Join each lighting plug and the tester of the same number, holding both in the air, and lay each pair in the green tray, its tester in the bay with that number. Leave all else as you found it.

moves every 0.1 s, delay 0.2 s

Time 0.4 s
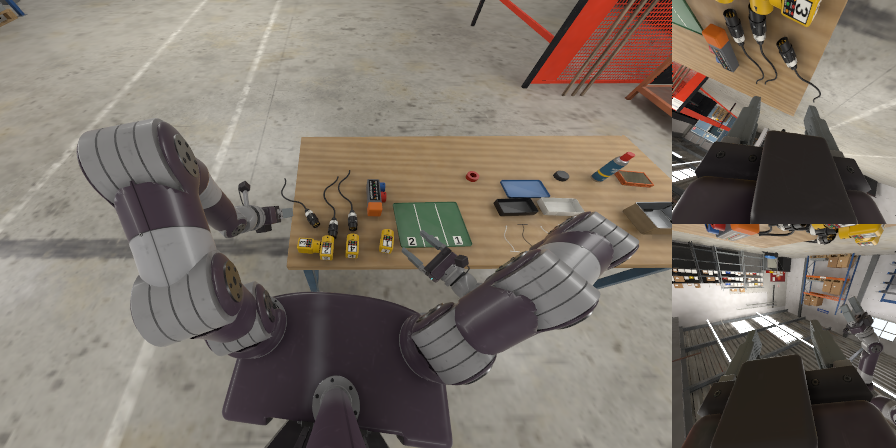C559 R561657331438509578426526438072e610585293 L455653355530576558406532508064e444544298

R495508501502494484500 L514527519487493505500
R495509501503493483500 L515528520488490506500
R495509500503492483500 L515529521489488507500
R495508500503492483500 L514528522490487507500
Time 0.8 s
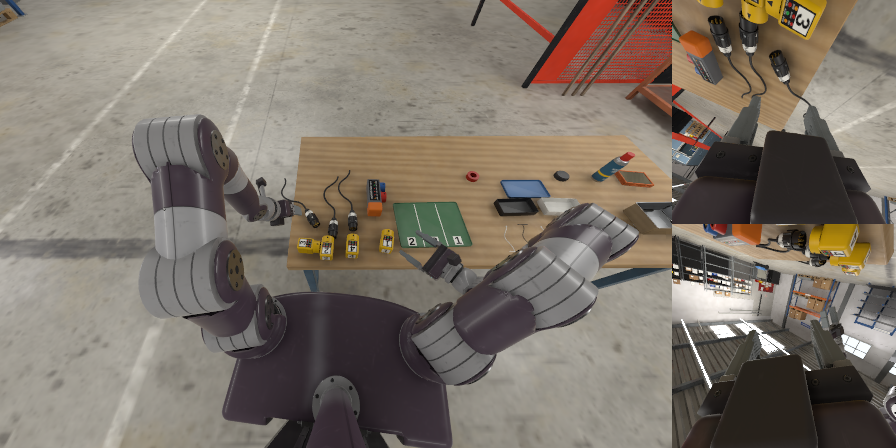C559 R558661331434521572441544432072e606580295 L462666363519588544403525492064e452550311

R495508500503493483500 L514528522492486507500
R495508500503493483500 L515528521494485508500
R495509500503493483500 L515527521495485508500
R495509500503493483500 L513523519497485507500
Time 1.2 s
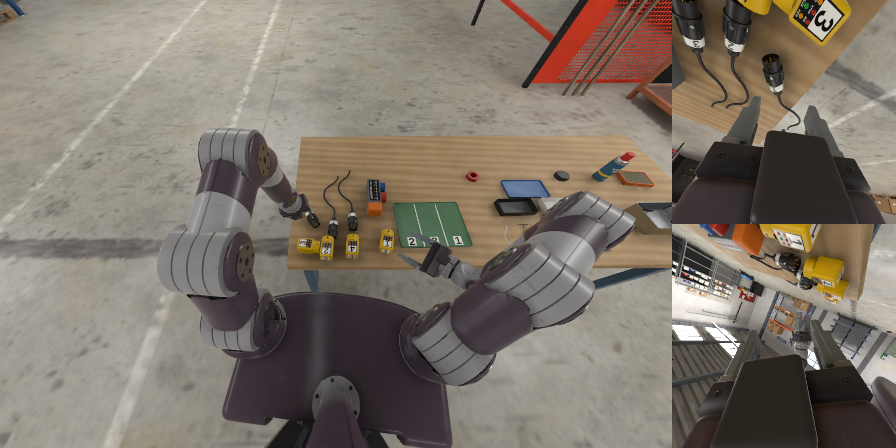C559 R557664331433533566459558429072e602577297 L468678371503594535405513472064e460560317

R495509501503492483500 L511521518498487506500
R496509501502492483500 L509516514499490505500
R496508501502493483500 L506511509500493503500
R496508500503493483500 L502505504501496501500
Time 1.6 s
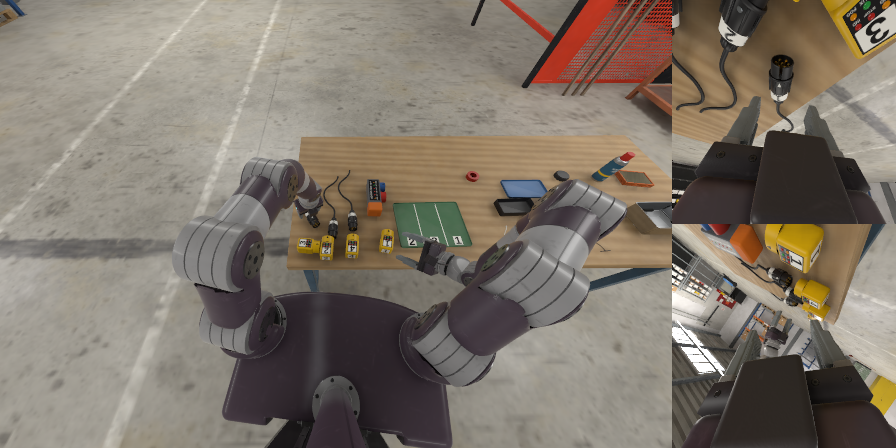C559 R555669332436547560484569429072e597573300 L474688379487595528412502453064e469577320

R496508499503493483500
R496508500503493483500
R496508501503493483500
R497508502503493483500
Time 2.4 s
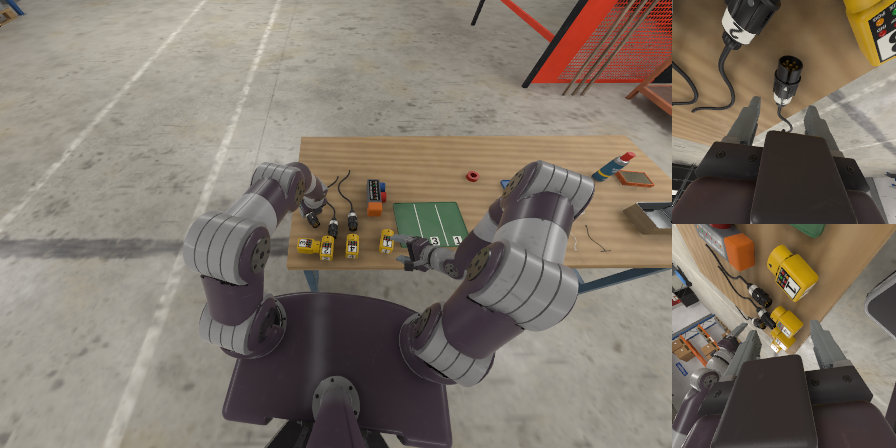C559 R552677334456572553538569438072e579566304 L475690381484595528414500449064e471582322

R497507501503493483500
R497508502502493483500 L500499500
R498507502502493483500
R498507502503493483500
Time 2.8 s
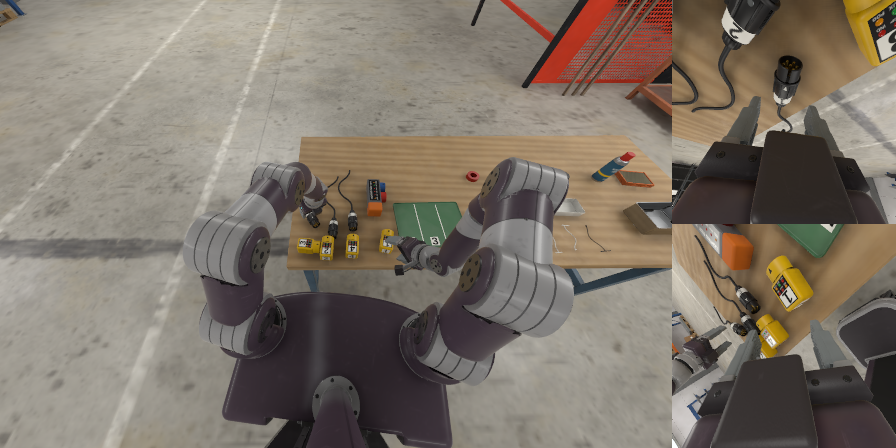C559 R552680335468579552559560446072e572565305 L475690381484595528414500449064e472582322

R498506501503493483500
R498506501503493483500
R498506502503493483500
R498507502503493483500
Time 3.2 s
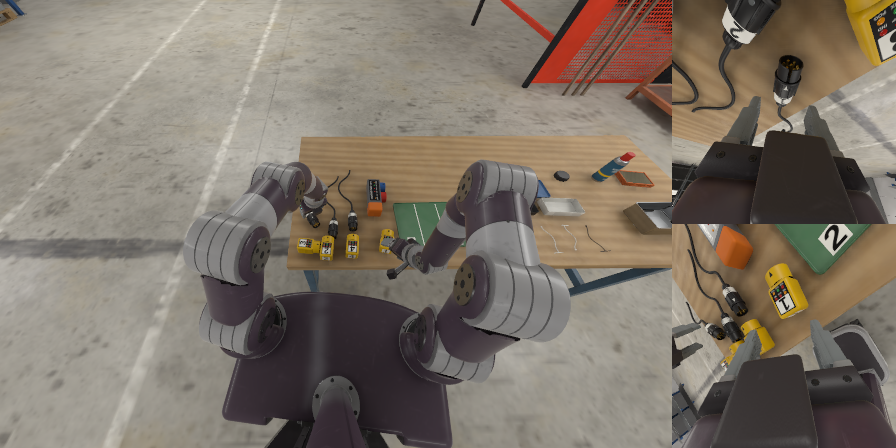C559 R551684336483583553578544455072e562566305 L475690381484595528414500449064e472582322

R498506502503493483500
R498506502503493483500
R498505502504493483500
R498505501503494484500
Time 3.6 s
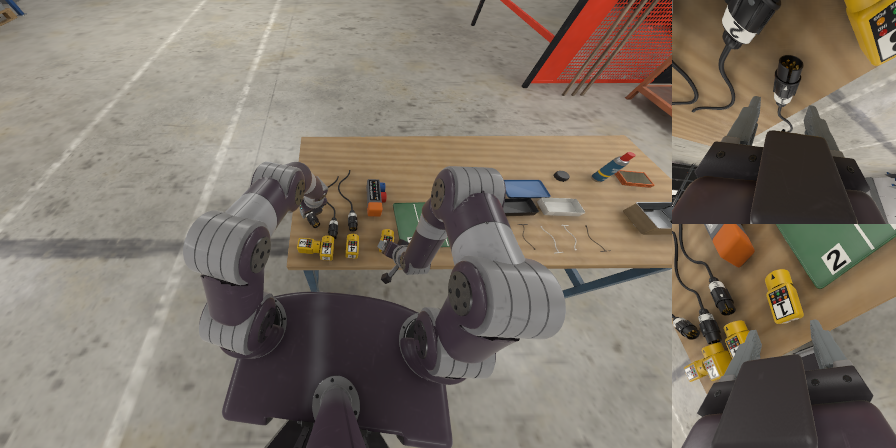C559 R550687337498583555591525467072e553569306 L475690381484595528414500449064e472582322

R498504501503494486500
R498503501502495489500
R499502500501497493500
R500500500501499496500
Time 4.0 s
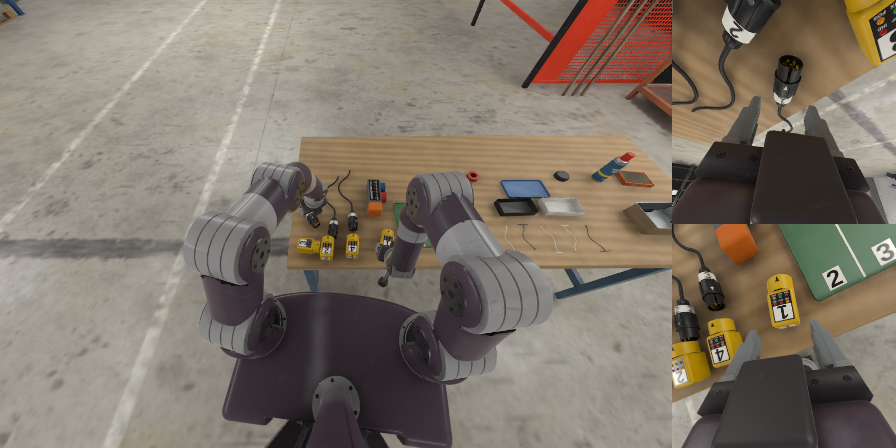C559 R550689338510580559597505477072e544573307 L475690381484595528414500449064e472582322

R500500499
hold
hold
hold
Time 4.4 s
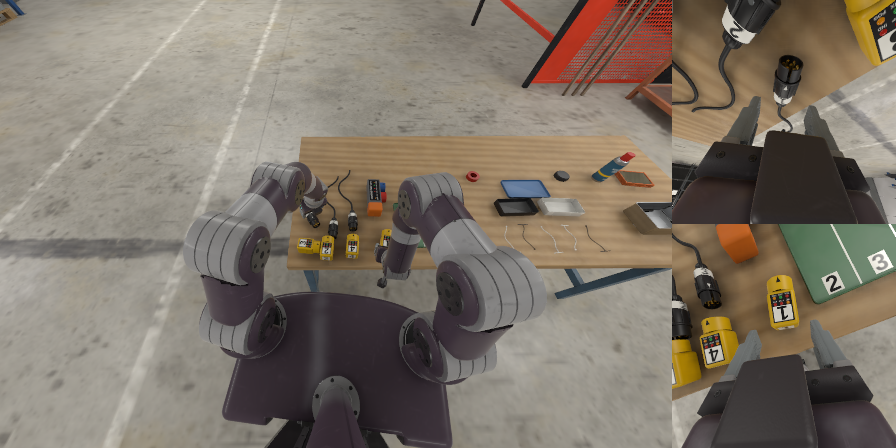C559 R549690338514579560598500478072e540575308 L475690381484595528414500449064e472582322

hold
hold
R500498499 L500498498
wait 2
R500500499 L500500499
R501503502 L499504500
R502508506 L498510502
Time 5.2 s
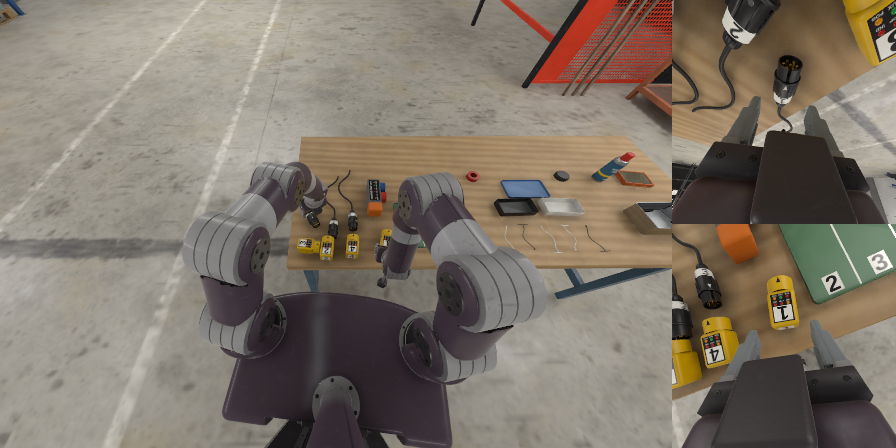C559 R550690338514579560598500478072e540575308 L475690381484595528414500449064e472582322

R503515512 L497519504
R503520517 L497526505
R504520518 L497527505
R504518515 L497524504
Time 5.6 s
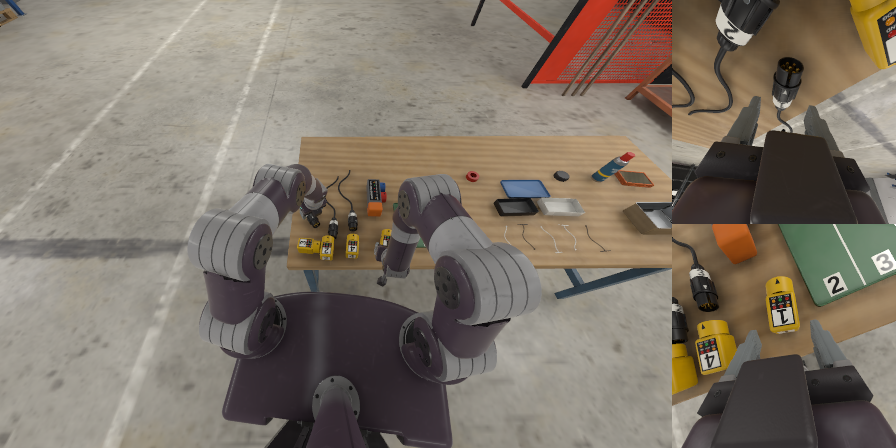C559 R550693342514579560598500478072e541579310 L474695382484595528414500449064e472586324

R502512509 L497516502
R501506504 L498508501
R500502501 L499503500
hold
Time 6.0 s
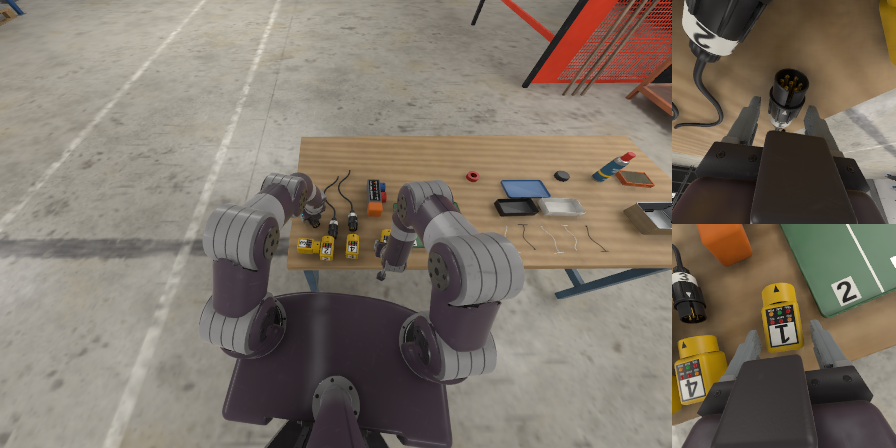C559 R552702348514579560598500478072e543586314 L473705384484595527414500449064e471595326

hold
R500499499500499500460 L500499499500500500460
R500499499500499500460 L500499499500500500460
R500499499500500500460 L500499499500500500460
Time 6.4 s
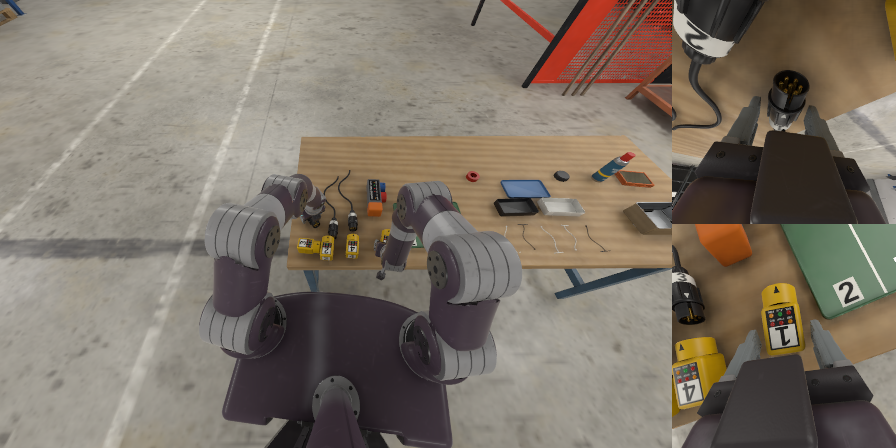C559 R552702349513579560598500478072e544587315 L473706384484595528414500449059e471596327

R500499499500500500460 L500499499500500500490
R500498499500500500490 L500498499500500500490
R500493499500500500490 L500493499501500500490
R500486499500500500490 L500487499
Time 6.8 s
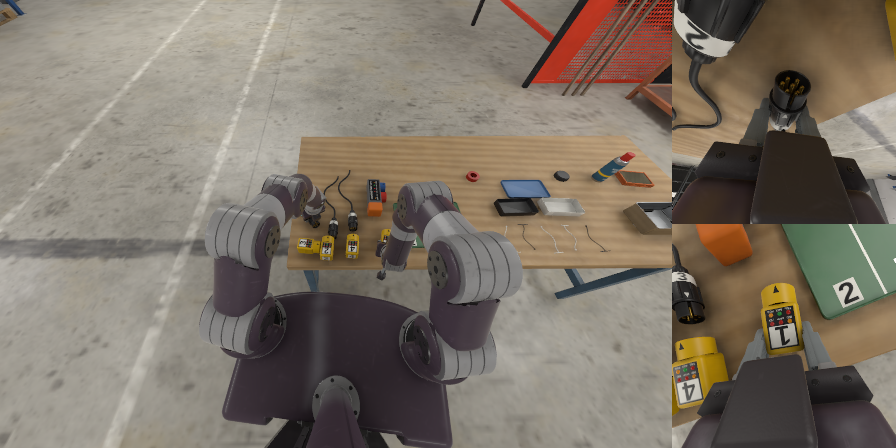C559 R552702349513579560598500479049e544587314 L473706384484595528414500449039e471596327

R500475499 L500476499500500500500
R501465499500499499500 L500466499
R503459499500497497500 L500456498
R505457499499495495500 L501451498
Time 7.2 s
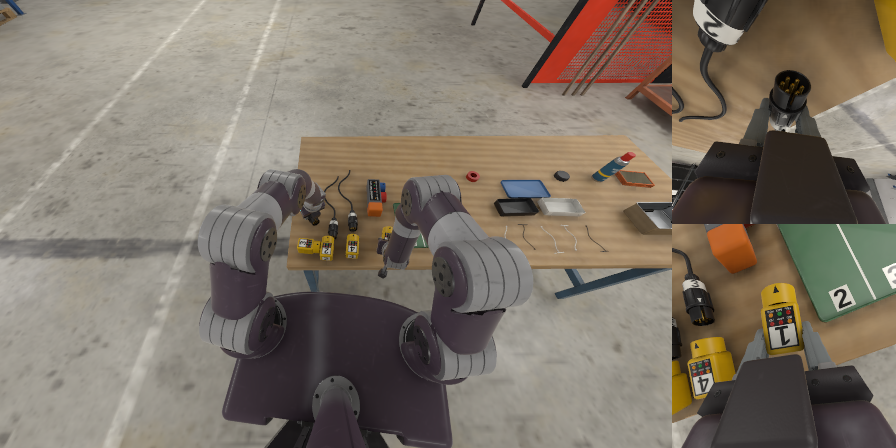C559 R552692348513579560598499480049e544577311 L473697384484595528414501449039e471588325

R508460499498491493500 L508452500500500499500
R511465499497488490500 L516458501500500497500
R512468499496487488500 L527465502500500495500
R512468499496487488500 L537472502501501492500
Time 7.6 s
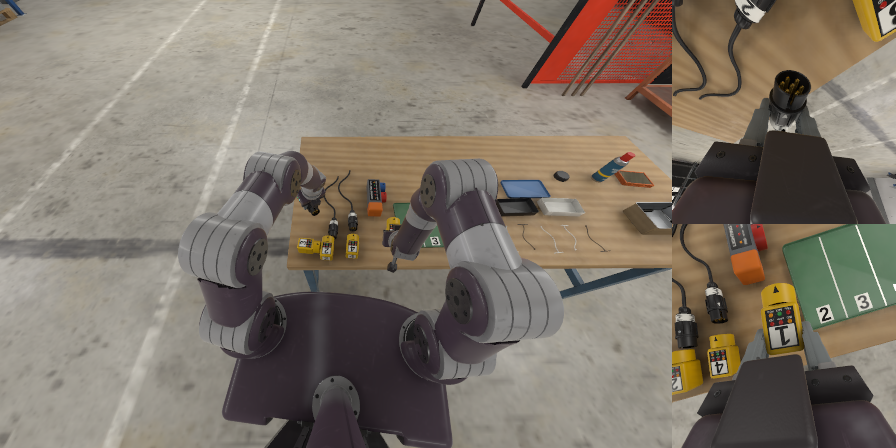C559 R555677348513579559599491490049e547564305 L475679385485595529414502449039e471576322

R513468499496486488500 L545476502501501490500
R513468498496486488500 L550479502501501489500e512495494
R513468498497486488500 L551480503502501489500
R512468499497486487500 L552480503502501489500
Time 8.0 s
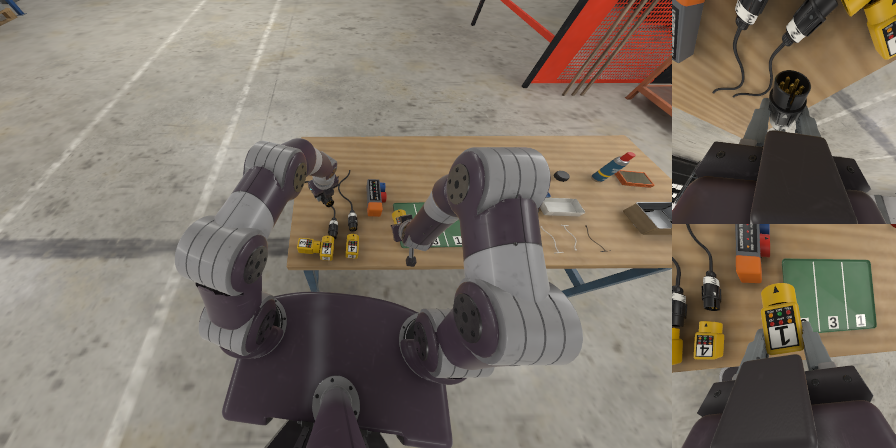C559 R560662348515581557595472515049e551549294 L494667386498595530415514450039e476568318

R511470501496486487500 L552481503501501489500
R509471505496486488500 L552481503502501488500
R506475509497488490500 L552480503502501488500
R503481510498490492500 L551480502502501489500
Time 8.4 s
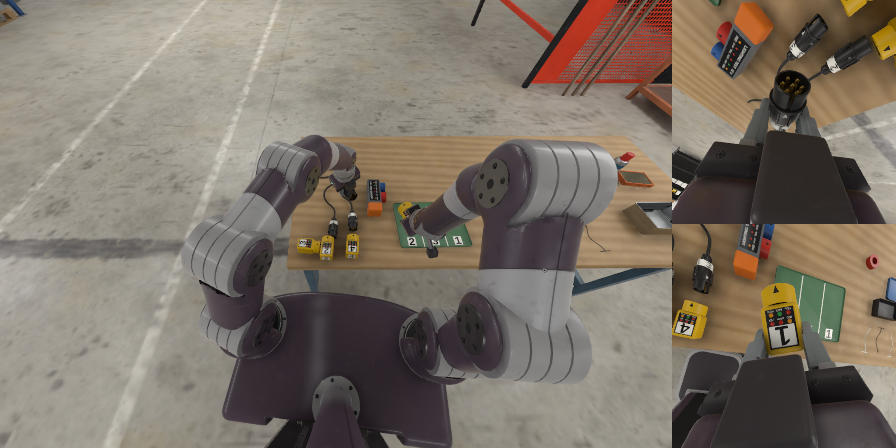C559 R564651348517581556585459534049e552542287 L514660387511594532417526451039e480567317

R500487510499493494500 L551480500502501489500
R499492509499496496500 L549481496502501489500
L542483492501501490500
L534485490501501492500
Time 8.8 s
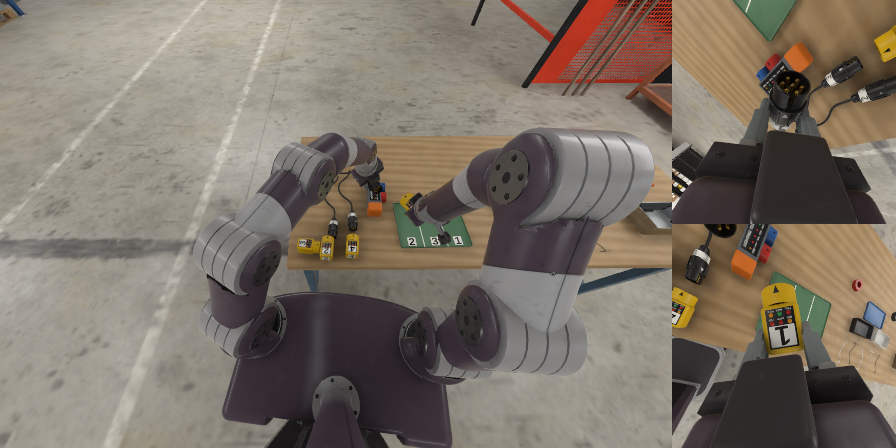C559 R566644353518581555575452546049e552537285 L535653387526591534422540452039e486567316

R499498499 L523488490501501495500
L513492491501501497500
L506496495
hold
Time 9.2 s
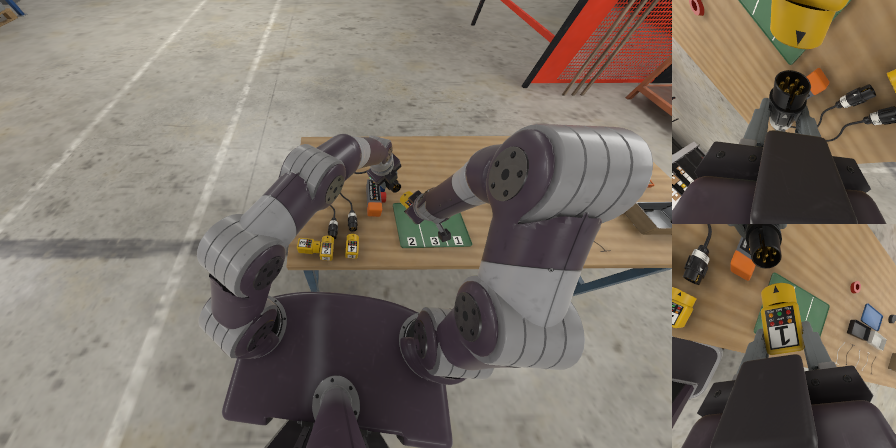C559 R565644354518581555574452547049e552537286 L548647384535587534425548454039e490567314

hold
hold
hold
L499498498
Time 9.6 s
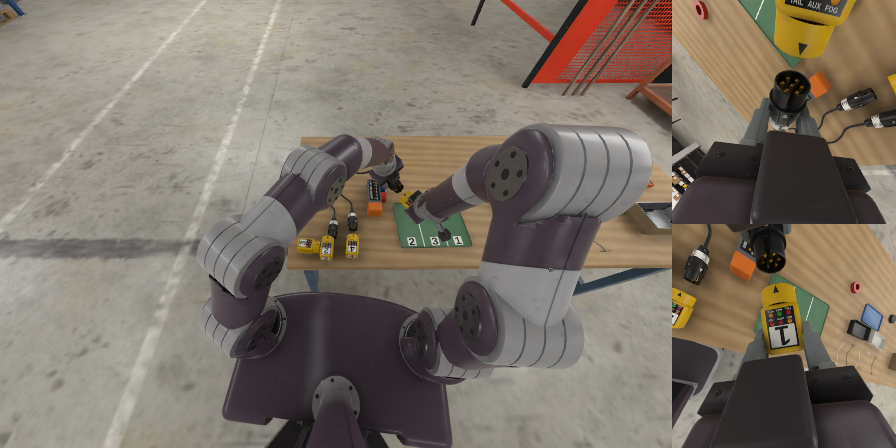C559 R566644354518581555574452547049e552537286 L549647383535587534426548454039e491567313

R498498498
hold
hold
hold
L501502499
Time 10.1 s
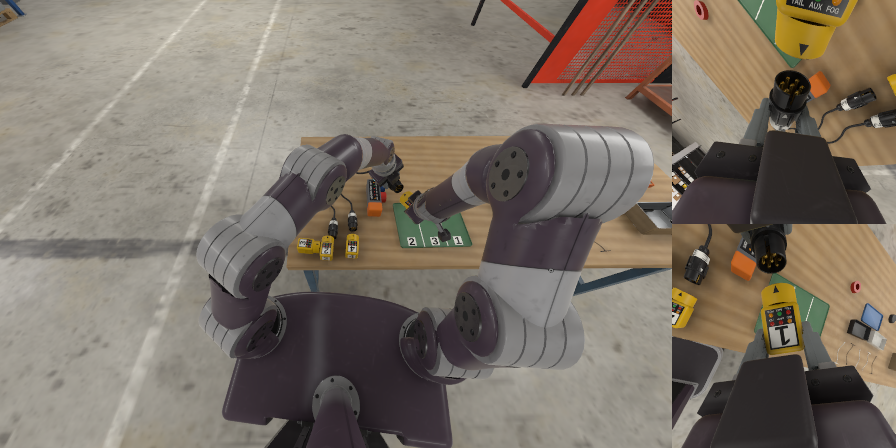C559 R565643353518581555574452547049e552536285 L549647383535587534426548454039e491566313

L504507498
R499499500 L508511498499499499500
R498499501 L510512497
R498500502 L508511497
R498500502 L506508497500500500500
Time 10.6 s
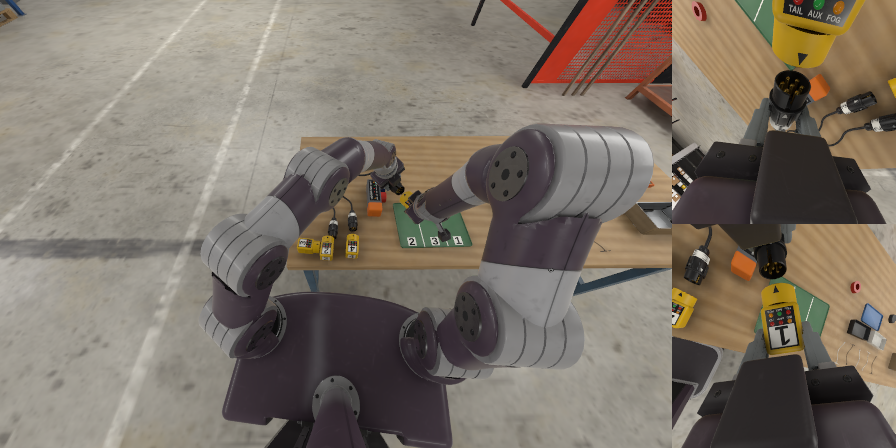C559 R565643354518581555574452547049e552536286 L552650383536587534426548453039e492569314

L503503497
R498498500 L500499497
R498499500 L499498496
R498499501 L500498496
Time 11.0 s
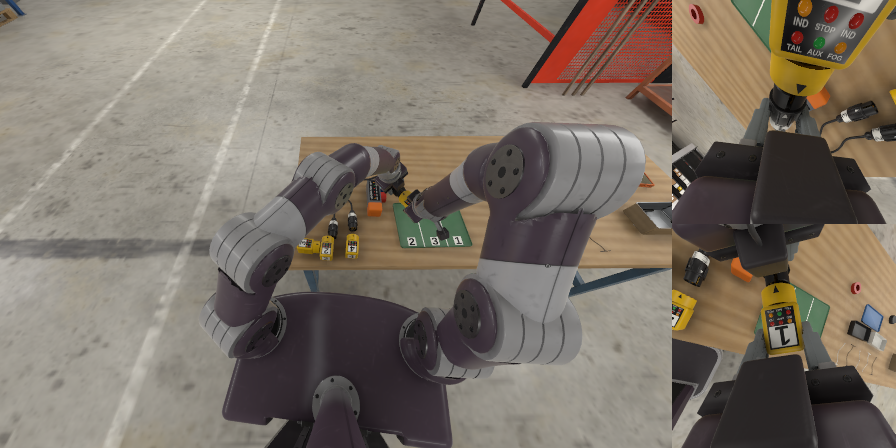C559 R565644355518581555574452547049e551537287 L555654382535587533426548452039e494572314

R497499502 L501498496
R497500503 L501497496
R497501503501499500500 L501497495
R497501503 L500496495499500499500
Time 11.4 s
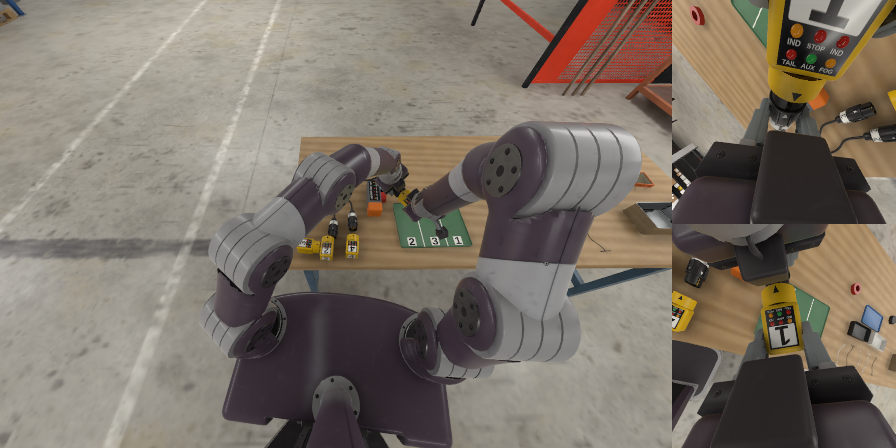C559 R565644356518581555574452546049e551537288 L555654381535587533426548452039e495571314

R497500502 L501496495
hold
hold
hold
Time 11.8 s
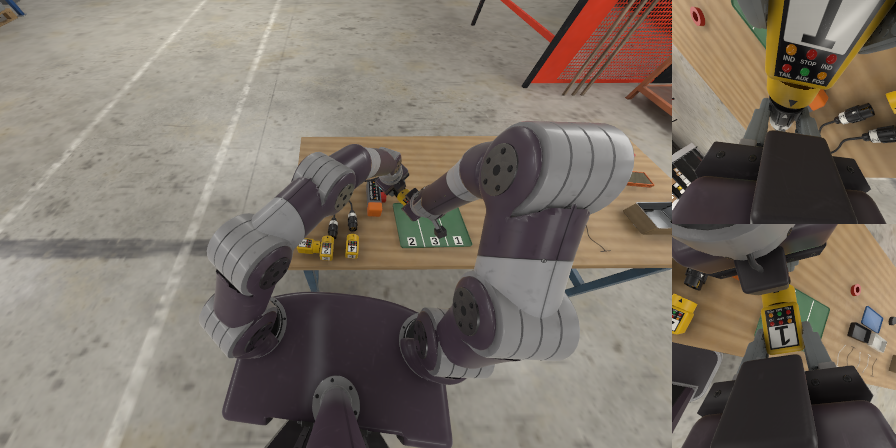C559 R564644356518581556574452546049e551537288 L555654380536587533426548452039e495571313

hold
R497500504501499500500 L501496495
R496501505 L501496493499501499500
R496501506501498501500 L501496492
R497501506 L501496493
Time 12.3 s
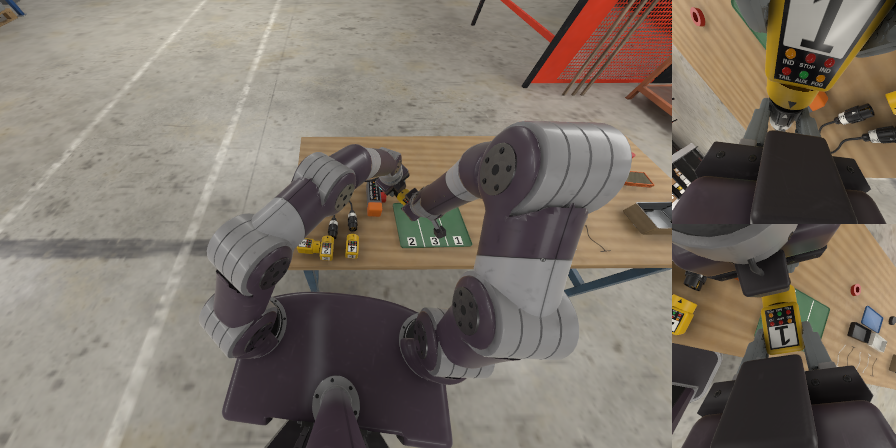C559 R564645357518581556574452546049e551538289 L555654379536587533427548452039e495571313

R498501506503499501500 L503495492497502499500
R497501507504499501500 L503495492496503498500
R496501506503501500500 L502495492497500498500
R495500506502503499500 L501495491497497499500
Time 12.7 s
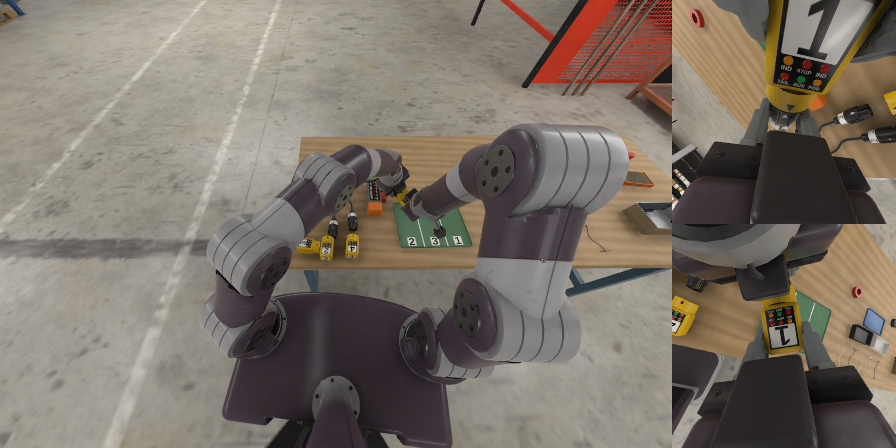C559 R564645357516580557575452546049e551538289 L555654379536587532426548452039e495570313

R496499506499501499500 L501494492500498500500
R497497508497499499500 L502492493502501501500
R498498509499497500500 L504493493501504500500
R499501508502495501500 L505495493499506498500
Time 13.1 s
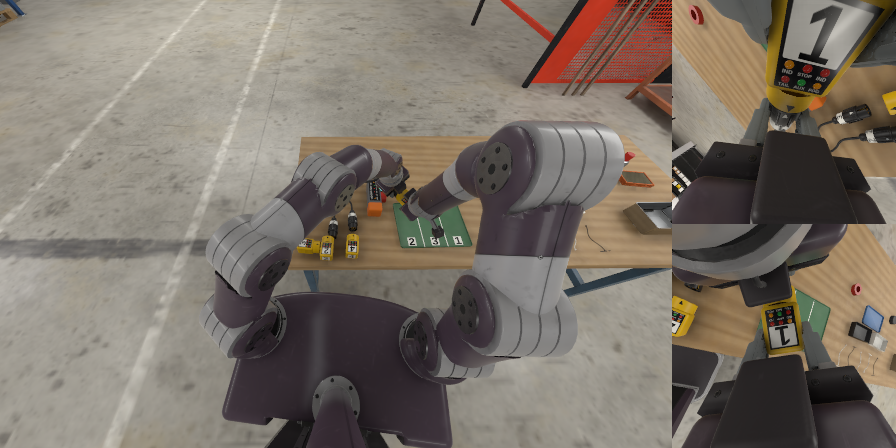C559 R563645357519582554574452546049e551537290 L555653379534587535426548452039e495570312

R499502507504496502500 L505496492497505497500
R497503506506499502500 L503497491494502497500
R495501506505502501500e498508501 L501496491495498498500
R494499506502504499500e495504503 L500495491498496500500
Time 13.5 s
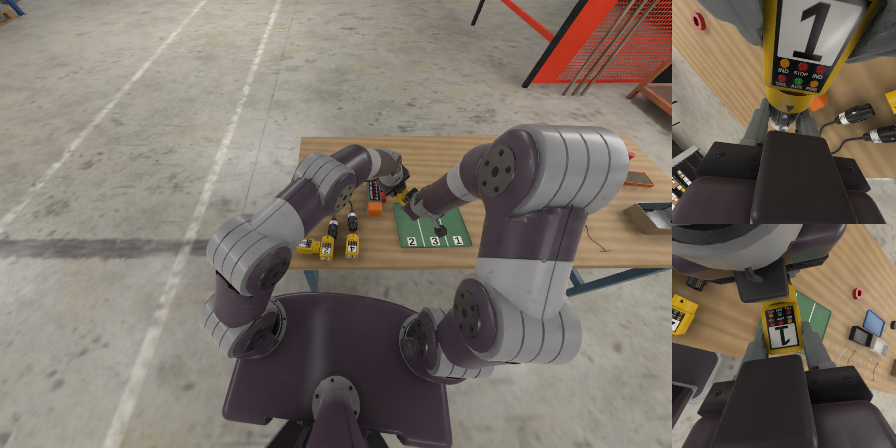C559 R564646358516581557574452547049e552539289 L556654379536587532425548454039e495570313

R495497506499502499500 L500493492501498500500
R497496507497500499500 L502492493502500500500
R498498509499497500500 L504494494501503500500
R500501509501495502500 L505496494500506498500
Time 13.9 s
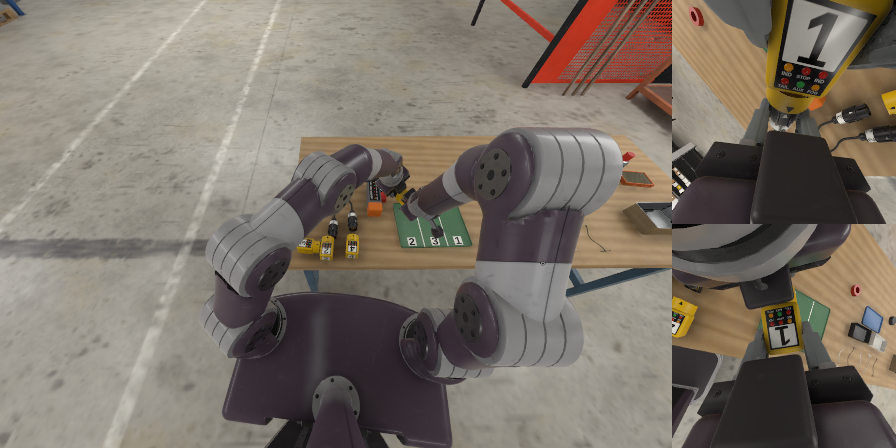C559 R563645358519582555574452546049e551538289 L555653378534587534426548452039e495569312

R499502507504496502500 L505497493497505497500
R497502505506499502500 L503497491494502496500
R494501505505502501500 L501496491495498498500
R493499505502504500500 L500495491498496500500
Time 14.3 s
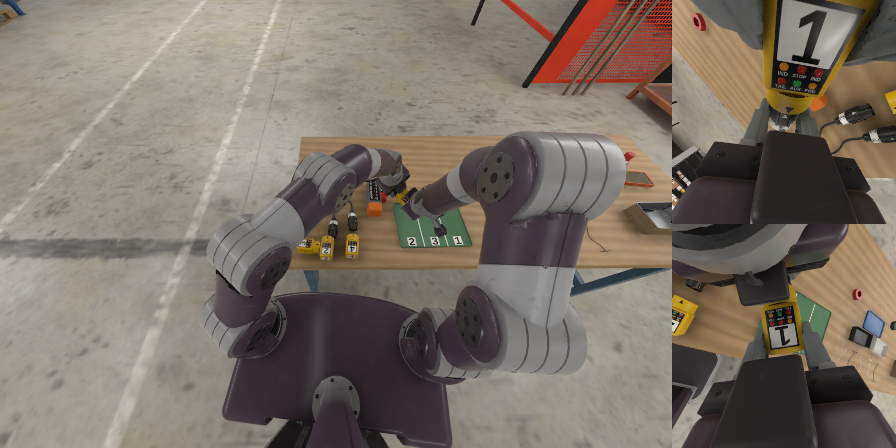C559 R564646358516581557574452548049e551540287 L556654379537587532426548454039e495570313

R495497506498503499500 L501494493501498501500
R497497507497500498500 L502493494503499501500
R498499508499497500500 L504494494502503499500
R499501507501495502500 L505495493500506497500
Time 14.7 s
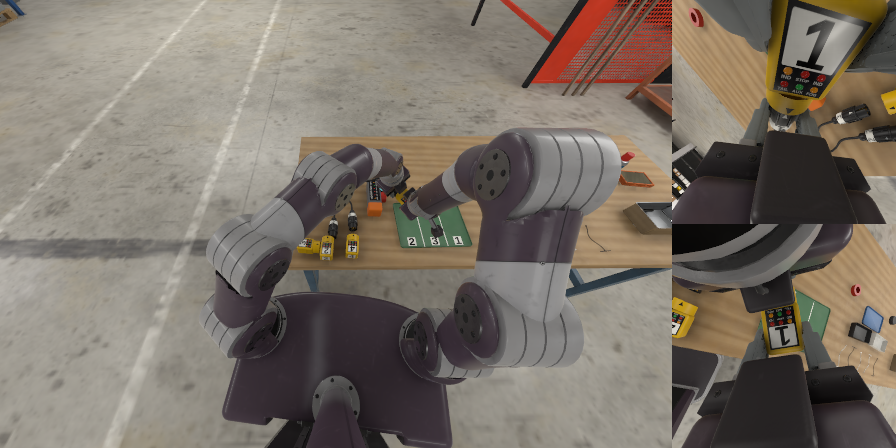C559 R563645358519581555575451546049e551539288 L555653378534588534426547452039e495569313

R499501506503496502500 L504496492497504497500
R497502505504499502500 L503496491495502497500
R495500505503501501500 L502496492497501498500
R495498505501501500500 L502495493499500499500
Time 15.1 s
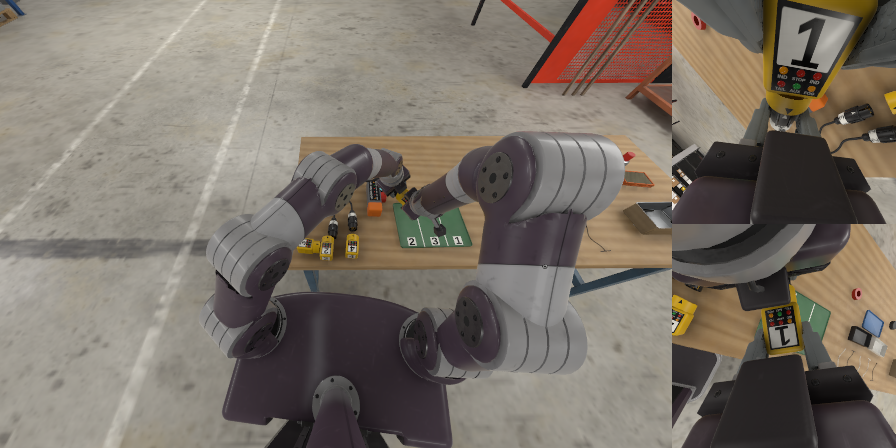C559 R564646358516581557573452548049e551540288 L556654378536587533426548454039e495569313

R496498504500500500500 L501496495
R498497502499500500500 L501497497500499500500
R499497499 L500498499
R499497497499501499500 L499500500501499500500
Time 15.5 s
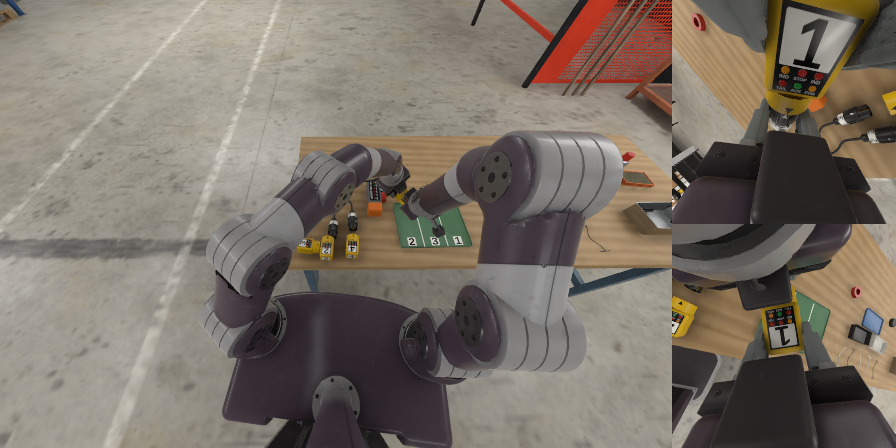C559 R563645358518581556574452547049e551539288 L556653378536588532426548453039e495569313

L499500501
hold
R499498498 L499500500
R499499498 L499500499
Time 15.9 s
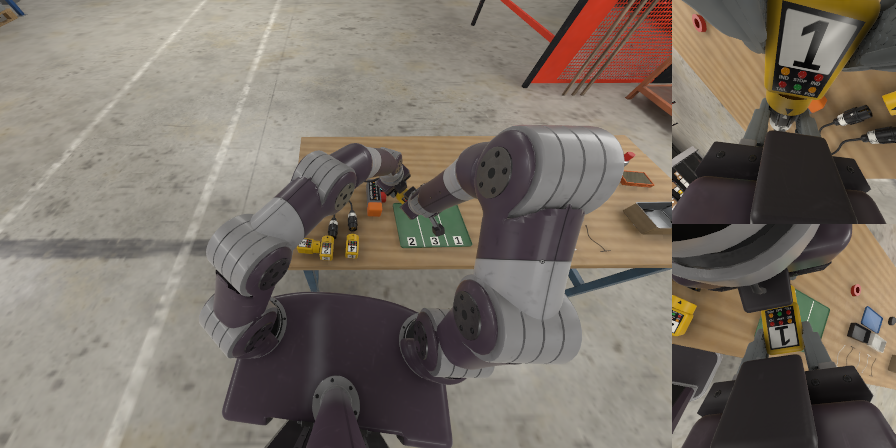C559 R563645358519581555574451546049e551539289 L556653378537587532426548453039e495569313

R498499499501500500500
hold
hold
hold
R499498499 L499499499500499500525
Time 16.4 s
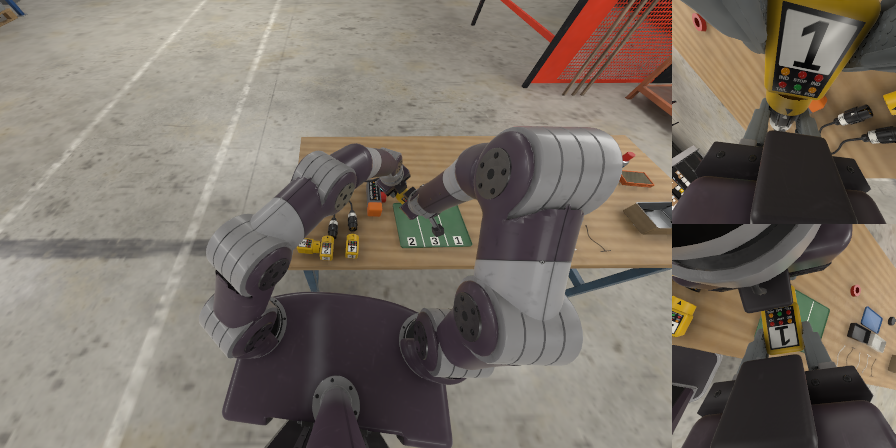C559 R563645358519581555574451546049e551539289 L556653378536587532426548453039e495569313

hold
hold
hold
L497497499
